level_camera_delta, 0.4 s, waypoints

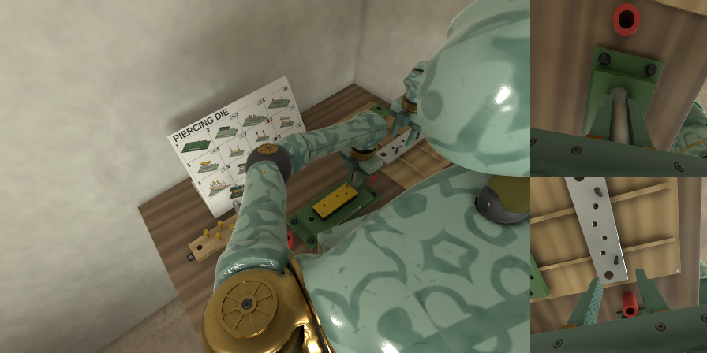R 354 671 633, 0 100 0, 57 0 -82, 46. L 193 702 506, 1 100 1, 56 0 -83, 18. Base. Camera 779, -9 79 61, 99 12 0

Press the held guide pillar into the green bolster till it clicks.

R500500500 L500517499500500500483 B500500500
